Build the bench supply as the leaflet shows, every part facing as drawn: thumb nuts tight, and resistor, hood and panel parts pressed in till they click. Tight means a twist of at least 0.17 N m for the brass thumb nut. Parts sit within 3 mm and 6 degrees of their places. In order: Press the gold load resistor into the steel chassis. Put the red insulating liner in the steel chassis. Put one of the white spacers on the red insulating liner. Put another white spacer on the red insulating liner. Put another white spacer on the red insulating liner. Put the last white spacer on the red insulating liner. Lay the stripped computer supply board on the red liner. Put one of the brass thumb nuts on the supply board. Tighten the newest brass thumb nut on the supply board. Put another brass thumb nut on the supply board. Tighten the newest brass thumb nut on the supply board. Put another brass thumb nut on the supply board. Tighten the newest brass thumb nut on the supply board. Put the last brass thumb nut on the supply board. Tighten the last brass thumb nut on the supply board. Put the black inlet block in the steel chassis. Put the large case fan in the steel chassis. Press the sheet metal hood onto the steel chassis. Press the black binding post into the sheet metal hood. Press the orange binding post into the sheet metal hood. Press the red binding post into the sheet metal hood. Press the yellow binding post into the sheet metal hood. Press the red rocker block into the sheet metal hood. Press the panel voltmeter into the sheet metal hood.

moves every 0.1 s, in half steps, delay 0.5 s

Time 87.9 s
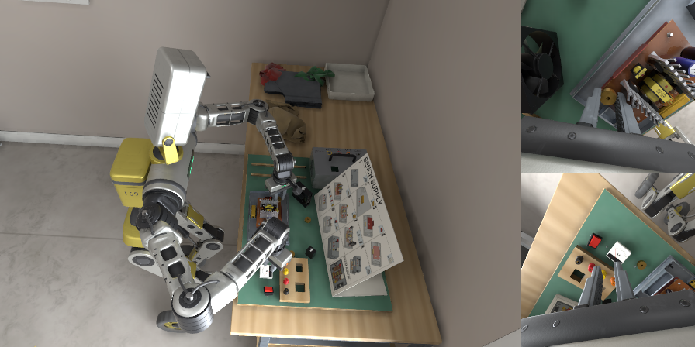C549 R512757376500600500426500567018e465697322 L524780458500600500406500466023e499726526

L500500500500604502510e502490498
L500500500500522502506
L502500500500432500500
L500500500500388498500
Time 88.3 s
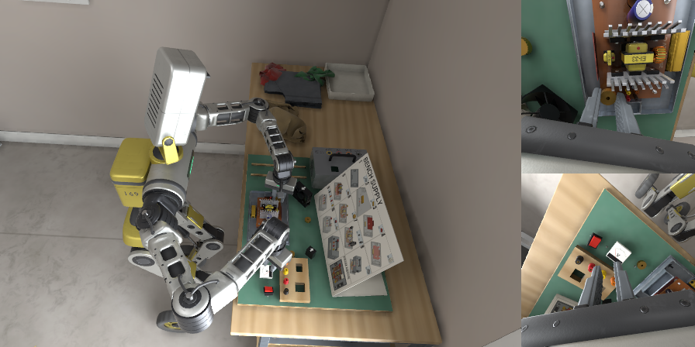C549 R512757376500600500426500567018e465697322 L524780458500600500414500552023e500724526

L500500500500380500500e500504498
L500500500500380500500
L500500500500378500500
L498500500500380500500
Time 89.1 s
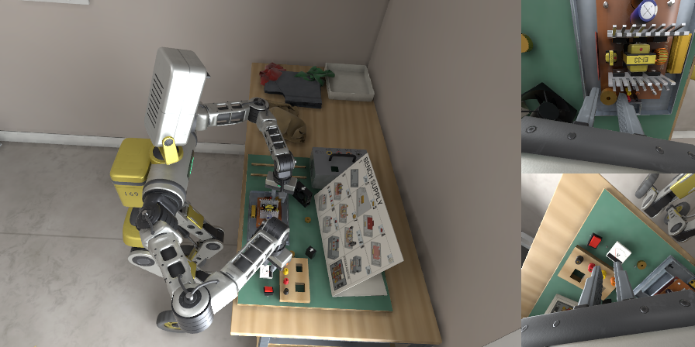C549 R512757376500600500426500567018e465697322 L524780458500600500400500506029e500725526

L500500500500620500500
L500500500500620500500
L500500500500622500500
L500500500500622500500e502490498
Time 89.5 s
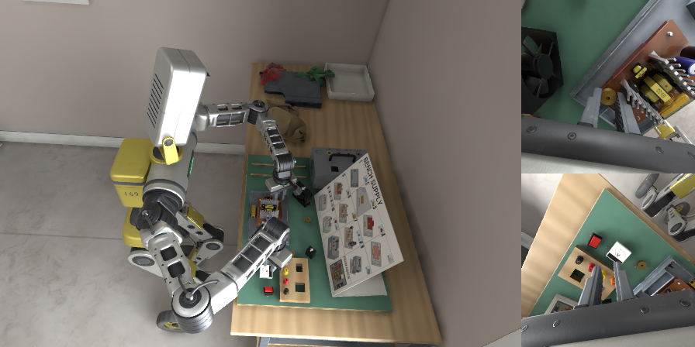C549 R512757376500600500426500567018e465697322 L524780458500600500406500466021e499725526

L500500500500604500510
L500500500500520500507
L500500500500432500500
L500500500500388500500e500502498
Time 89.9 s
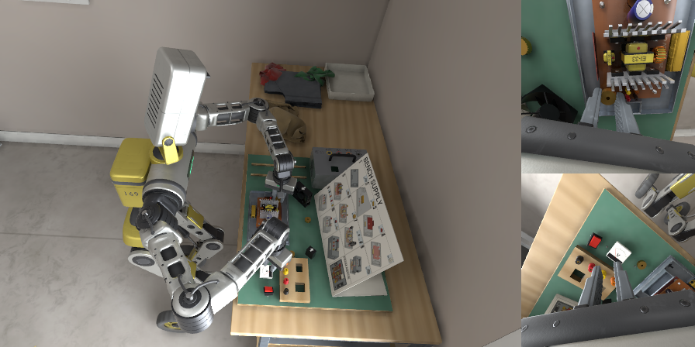C549 R512757376500600500426500567018e465697322 L524780458500600500414500551021e500724526

L500500500500380500500
L500500500500380500500
L500502500500380500500
L500500500500380500500
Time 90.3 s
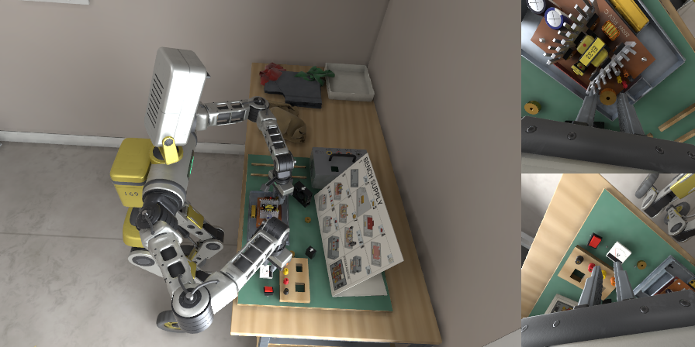C549 R512757376500600500426500567018e465697322 L524780458500600500441500581028e500724526

L500500500500396500489e500504498
L500500500500478500500
L500500500500568500500
L500500500500612500500
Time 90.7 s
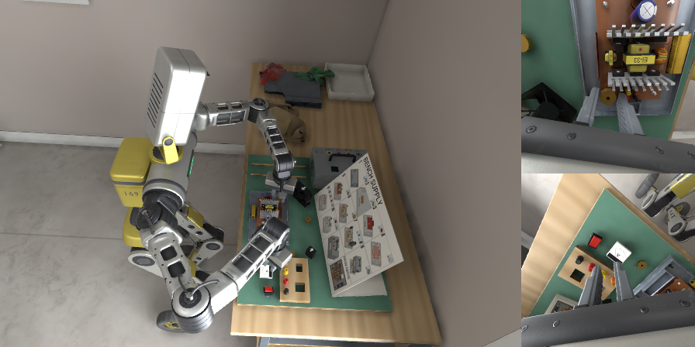C549 R512757376500600500426500567018e465697322 L524780458500600500400500506028e499725526

L500500500500620500495
L500500500500620502500e502488500
L500500500500620502500
L500500500500620500500
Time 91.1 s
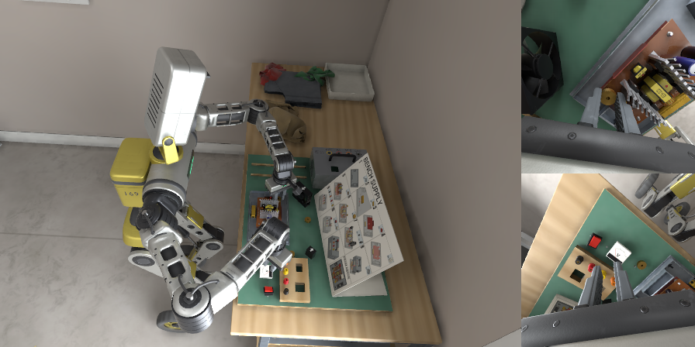C549 R512757376500600500426500567018e465697322 L524780458500600500406500466021e499725526

L500500500500604500510
L500500500500522500507
L500500500500432498500e500500500
L500500500500388498500
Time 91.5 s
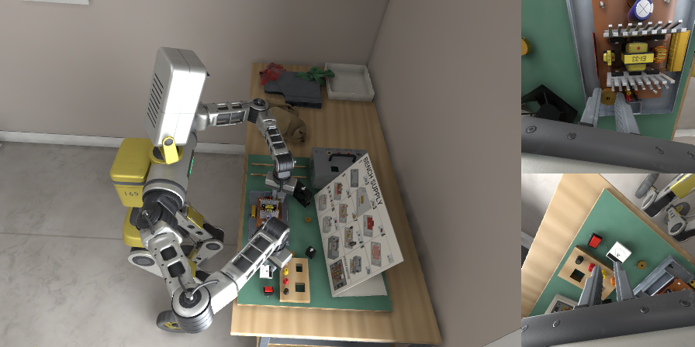C549 R512757376500600500426500567018e465697322 L524781458500600500414500551021e500724526

L500500500500380500500
L500500500500380500500e500506498
L500500500500380500500
L500500498500380500500
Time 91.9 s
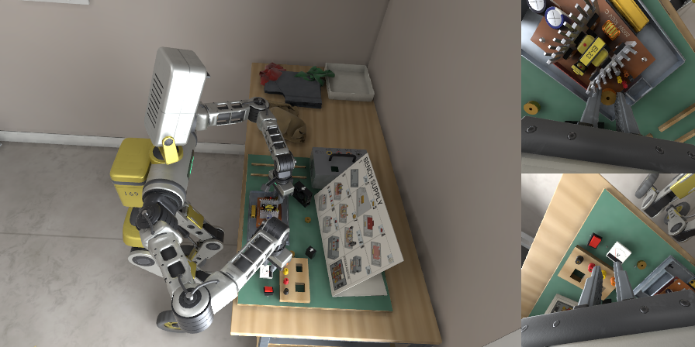C549 R512757376500600500426500567018e465697322 L524781458500600500441500581021e500723526

L500500500500396500489
L500500500500478500500
L500500500500568500500e502488500
L500500500500612502500
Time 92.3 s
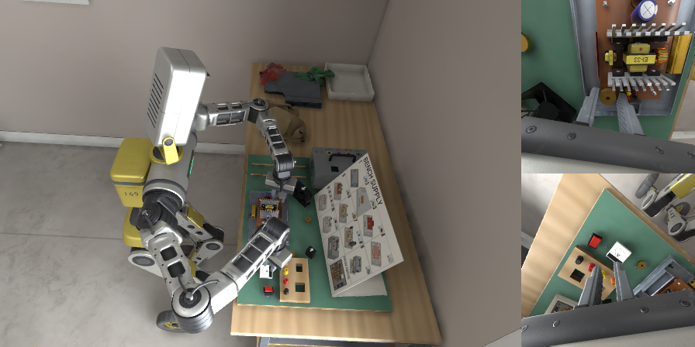C549 R512757376500600500426500567018e465698322 L524781458500600500400500506028e500725526

L500500500500620502493
L500500500500620500504
L500498500500620500500
L500498500500622500500e502486500
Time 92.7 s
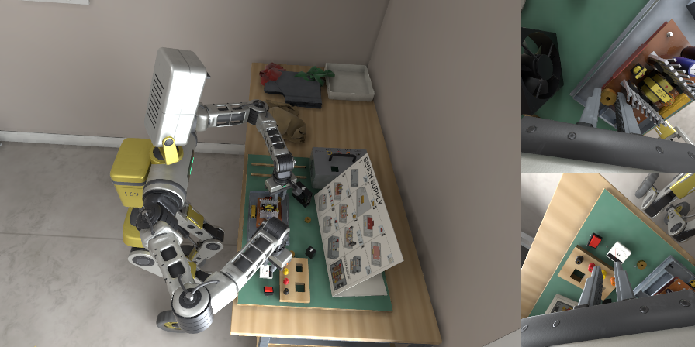C549 R512757376500600500426500567018e465698322 L524781458500600500406500466023e500725526

L502498500500606500510
L502498500500524500506
L500500500500438500500
L500502500500398500500
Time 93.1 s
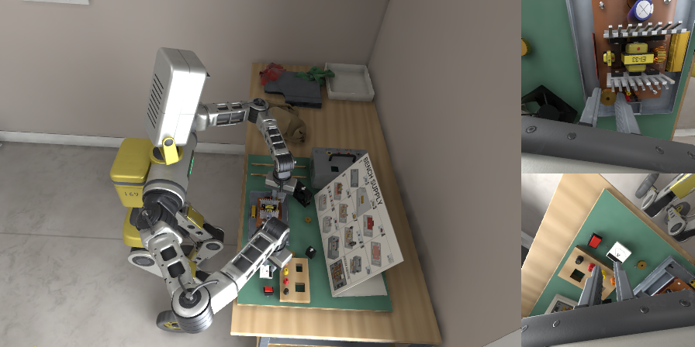C549 R512757376500600500426500567018e465698322 L524781458500600500414500551023e500724526

L500502500500390500500e498508502
L500500500500388500500
L500500500500388500500
L498500500500388500500e500504498
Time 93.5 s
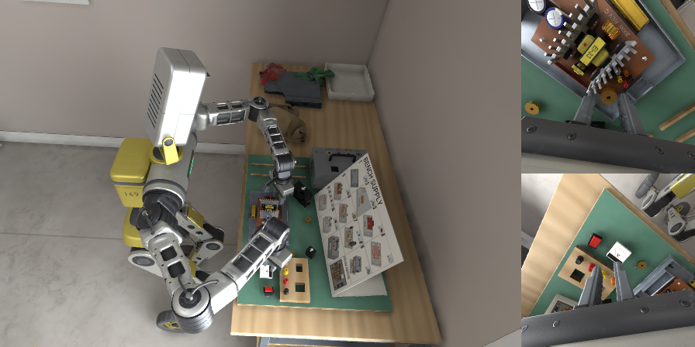C549 R512757376500600500426500567018e465698322 L524780458500600500442500582029e500723526

L498500500500396500500
L500500500500436500500
L500502502500476500500
hold
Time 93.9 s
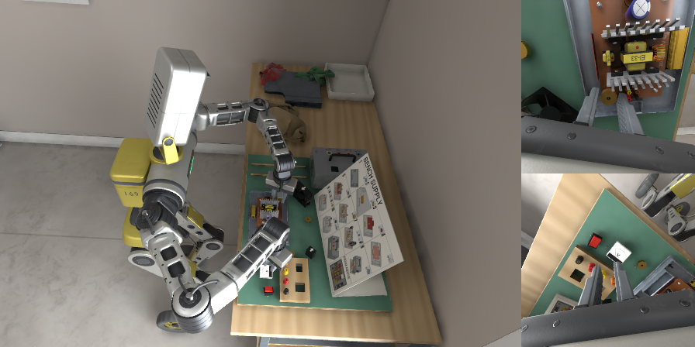C549 R512757376500600500426500567018e465697322 L524780458500600500401500514029e500725526

hold
L500498498500548500488
L500500500500592500500
L500500500500610500500
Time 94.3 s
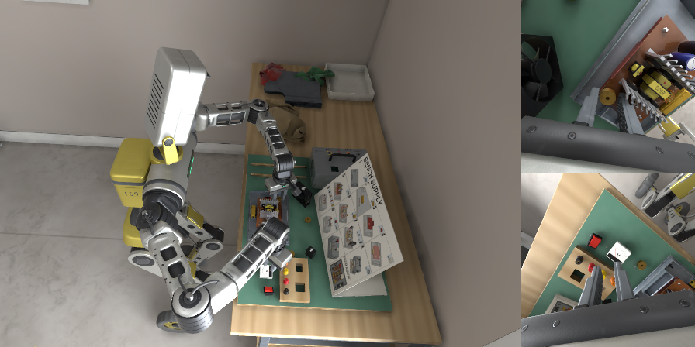C549 R512757376500600500426500567018e465697322 L524781458500600500410500456029e499726526

L500500500500612500500
L500500500500612500500e502488500
L500500500500610500500
L500500500500610500500
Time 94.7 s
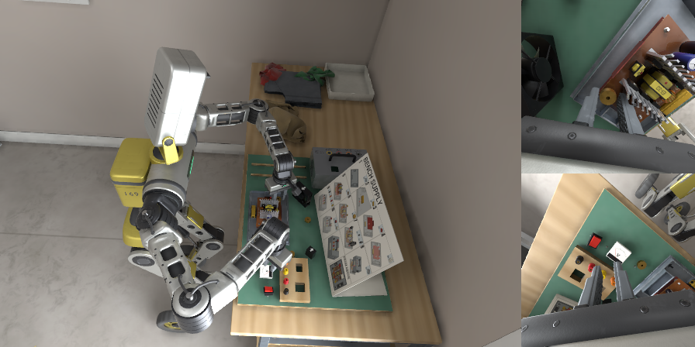C549 R512757376500600500426500567018e465697322 L524780458500600500403500477022e499725526

L500500500500596500510
L502500500500518500507
L502500500500430500500e500500500
L500500500500388500500
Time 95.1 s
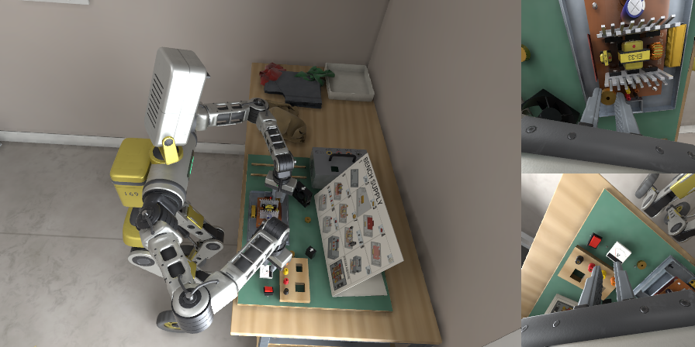C549 R512757376500600500426500567018e465697322 L524780458500600500417500556021e500723526

L498500500500380500500
L500500500502380500500
L500500500502380500500e500504498
L500500500500378500500
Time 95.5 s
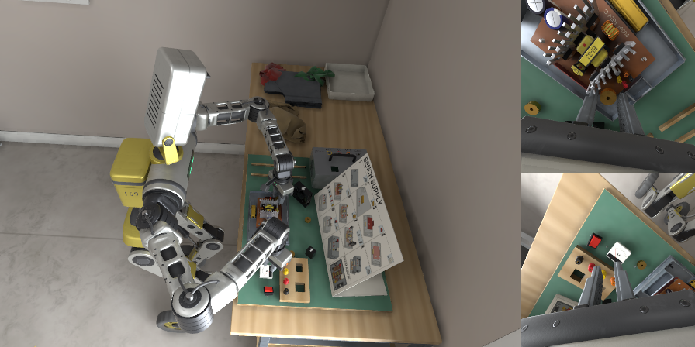C549 R512757376500600500426500567018e465697322 L524780458500600500441500581028e500723526

L500500500500396500489
L500500500500478500500
L500500500500568500500
L500500500500612500500e502486502
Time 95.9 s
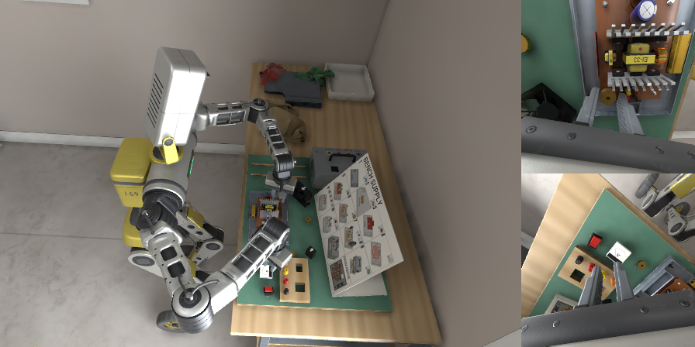C549 R512757376500600500426500567018e465697322 L524780458500600500400500506028e500725526

L500500500500620500500
L500500500500620500495
L500500500500622500500
L500500500500622502500
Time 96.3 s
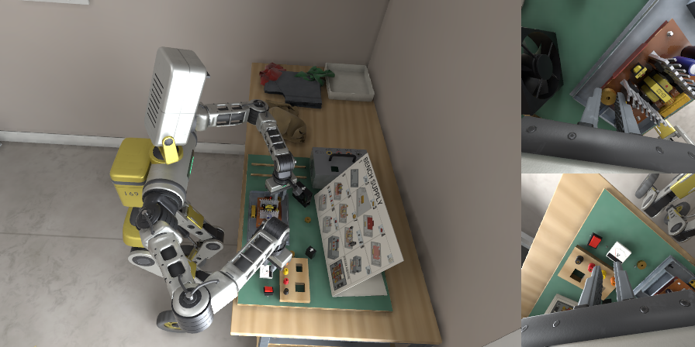C549 R512757376500600500426500567018e465697322 L524781458500600500406500466021e499726526

L500500500500604502510e502486500
L500500500500520500507
L500498500500432500500
L500500500500388500500
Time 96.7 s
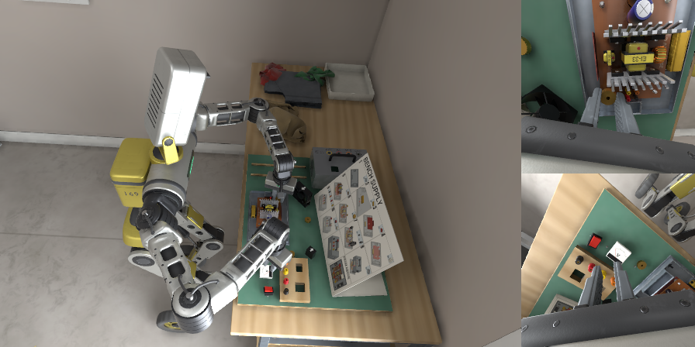C549 R512757376500600500426500567018e465697322 L524781458500600501414500551021e500724526

L502500500500380500500
L500500500500380500500
L500500500500380498500e500504498
L500500500500380500500
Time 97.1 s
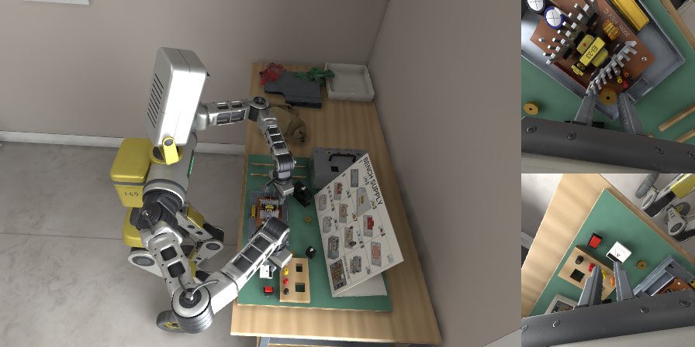C549 R512757376500600500426500567018e465697322 L524780458500600500441500581028e500723526

L500500500500396500489
L500500500500478500500
L500500500500568500500
L500500500500612500500
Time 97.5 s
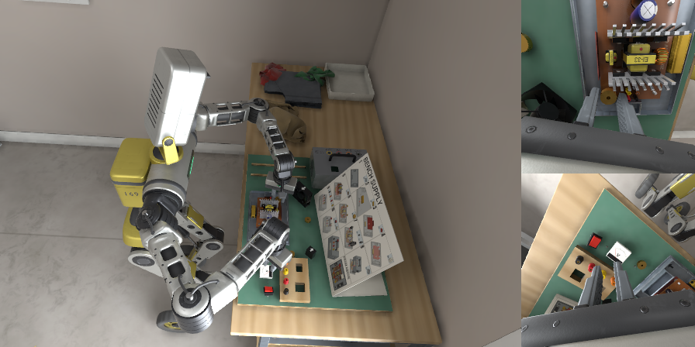C549 R512757376500600500426500567018e465697322 L524780458500600500400500506028e500725526

L500500500500620500494e502486500
L500500500500620500500
L500500500500620500500
L500500500500620500500
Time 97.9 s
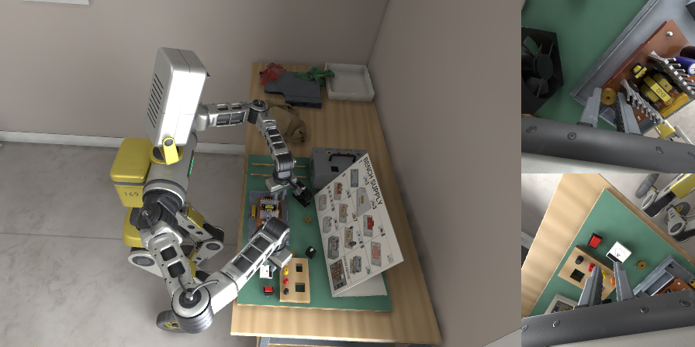C549 R512757376500600500426500567018e465697322 L524780458500600500406500466022e499726526

L500500500500604500510
L500500500500522500506e502494496
L500500500500432500500
L500500500500388500500
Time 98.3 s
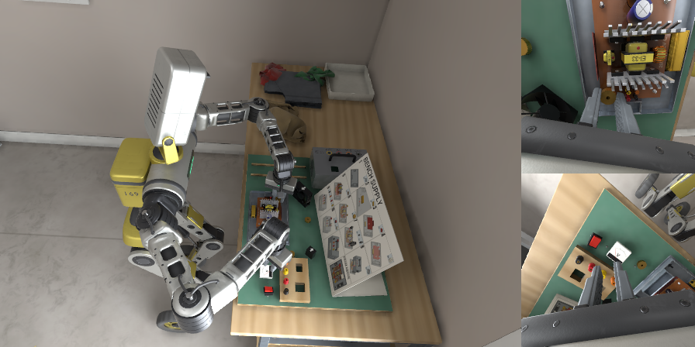C549 R512757376500600500426500567018e465697322 L524780458500600500414500551022e500723526

L500500500500380500500
L500502500500380500500e500504498
L500500500500380500500
L500498500500380500500
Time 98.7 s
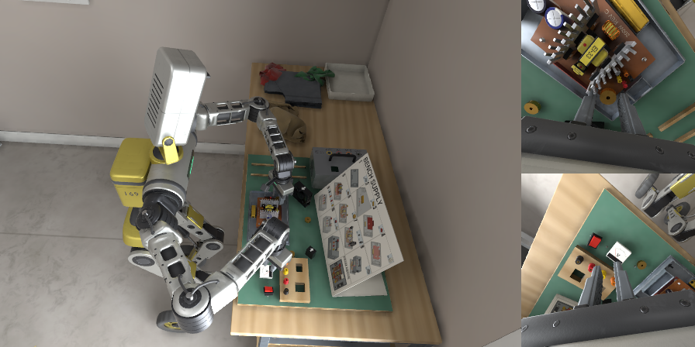C549 R512757376500600500426500567018e465697322 L524780458500600500441500581028e500723526

L500500500500396500489
L500502500500478500500
L500502500500568500500
L500502500500612500500e502486500
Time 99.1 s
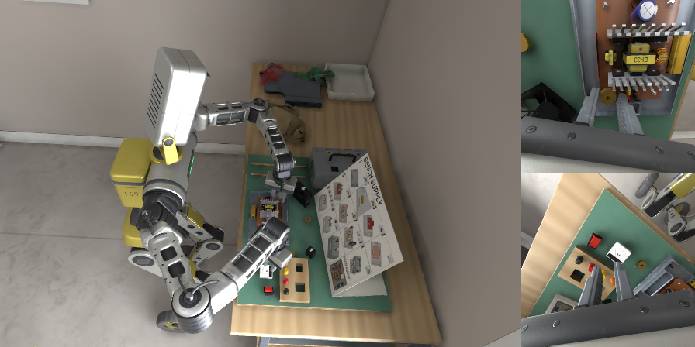C549 R512757376500600500426500567018e465697322 L524781458500600500400500506028e500724526

L500502500500620500493
L500502500500620500504
L500502500500622500500
L500502500500622500500
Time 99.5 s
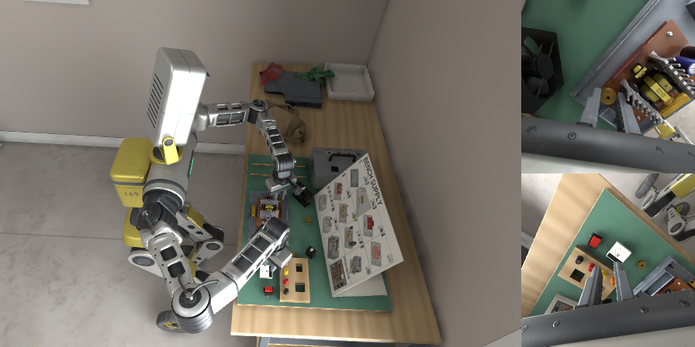C549 R512757376500600500426500567018e465697322 L524780458500600500406500466023e499726526

L500502500500604500510
L500500500500520500506e502494496
L500498500500432500500
L500500500500388500500
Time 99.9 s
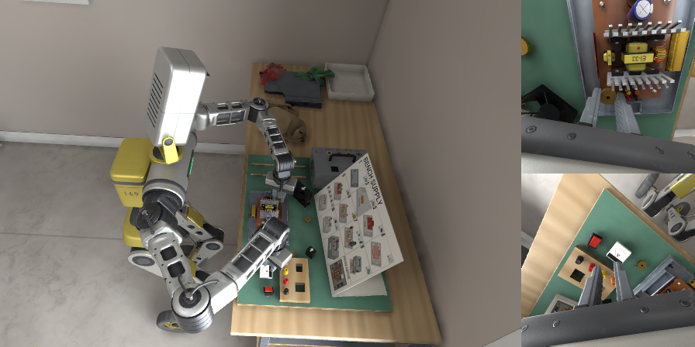C549 R512757376500600500426500567018e465697322 L524780458500600500414500551023e500723526

L500500500500380500500
L500500500502380500500e500504498
L500500498502380500500
L500500498500380498500
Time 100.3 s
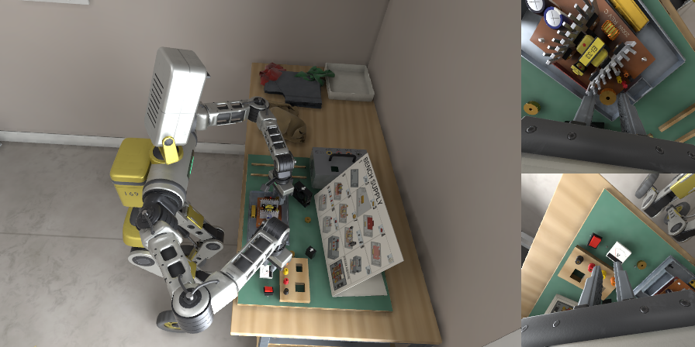C549 R512757376500600500426500567018e465697322 L524780458500600500441500581029e500723526

L500500500500394498488
L500500502500474500500
L500500500500562502500
L500500500500604502500e502486502
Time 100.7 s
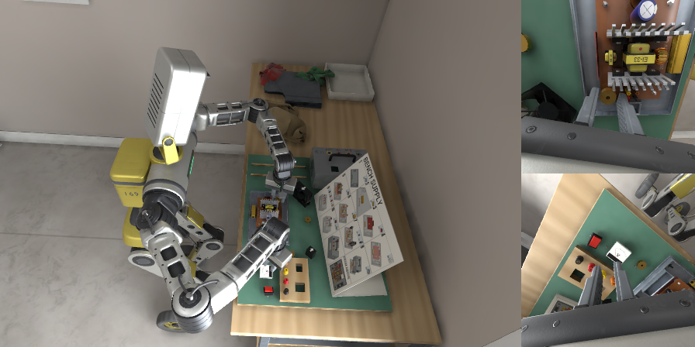C549 R512757376500600500426500567018e465697322 L524780458500600501400500506029e500724526

L500500500500610500495
L500500500500612500500
L500500500500612500500
L500500500500612502500
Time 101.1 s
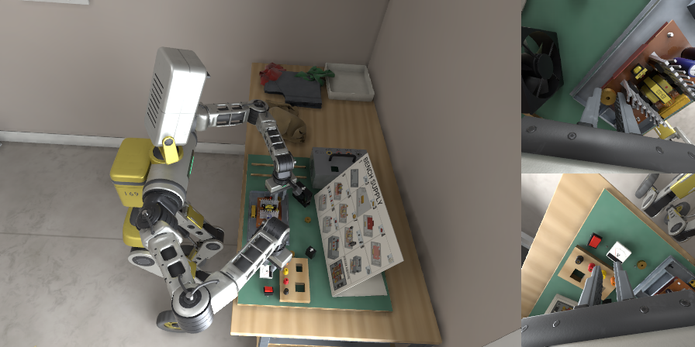C549 R512757376500600500426500567018e465697322 L524780458500600500407500464022e499726526

L500500500500604502500e502486500
L500500500500564500500
L500500500500524500500
hold
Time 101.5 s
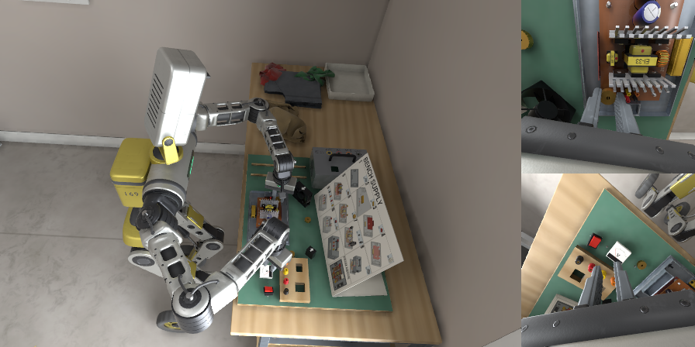C549 R512757376500600500426500567018e465697322 L524780458500600500410500544021e500724526

hold
L502500500500454500510
L502500500500408500507
L500500500500390500500
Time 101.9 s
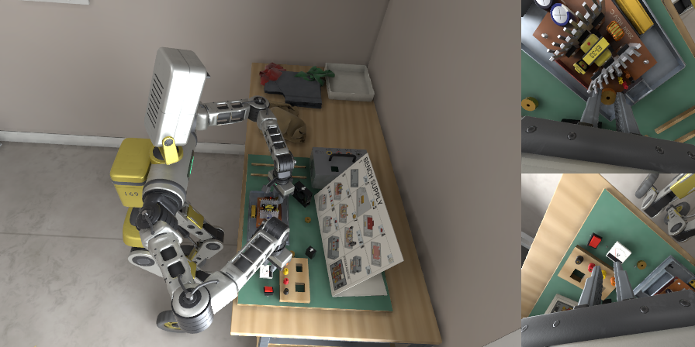C549 R512757376500600500426500567018e465697322 L524781458500600500450499587021e500722526

L500500500500388500500
L500500500500388500500
L500500500500388500500e500502498
L498500500500388500500
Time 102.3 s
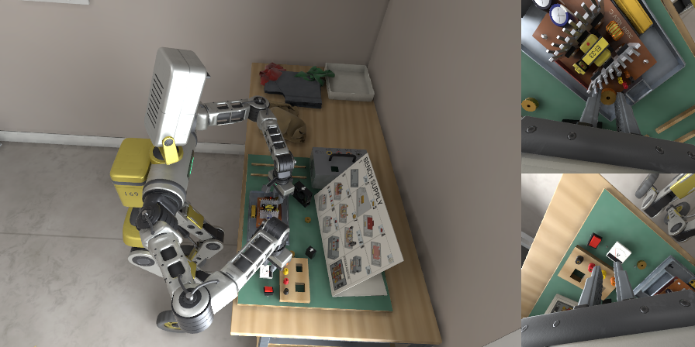C549 R512757376500600500426500567018e465697322 L524780458500600500433500574031e500723526

L500500500500404500489
L500500500500484500500
L500500500500570500500
L500500500500614500500
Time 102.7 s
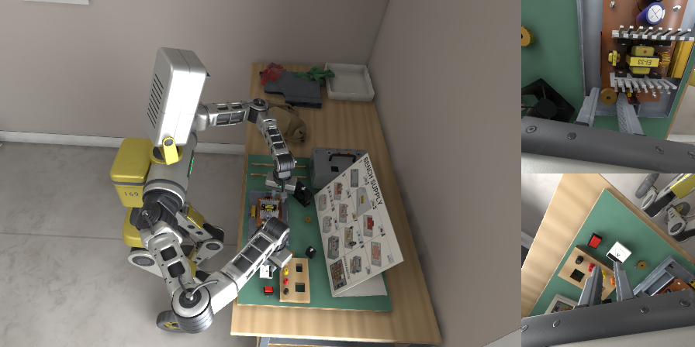C549 R512757376500600500426500567018e465697322 L524780458500600500400500501028e500725526

L500500500500620500500e502488500
L500500500500620500495
L500500500500622500500
L500500500500622500500
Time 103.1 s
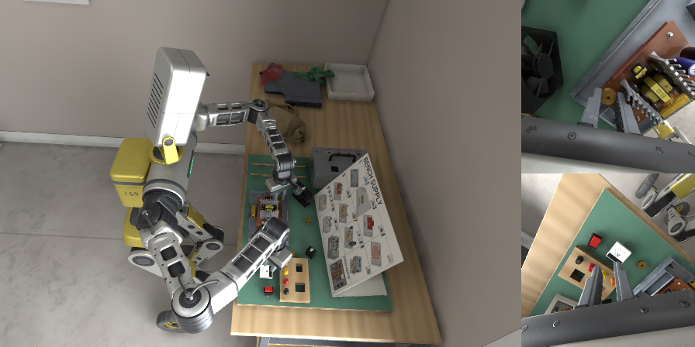C549 R512757376500600500426500567018e465697322 L524780458500600500406500466022e499725526

L500500500500604500510e502490498
L500500500500520500507
L500500500500432500500
L500500500500388500500
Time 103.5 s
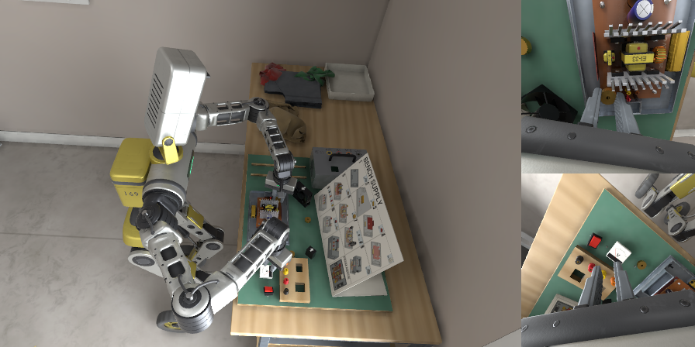C549 R512757376500600500426500567018e465697322 L524780458500600500414500551021e500723526

L500500500500380500500e500504498
L500500500502380500500
L500500500502380500500
L500500500500380500500
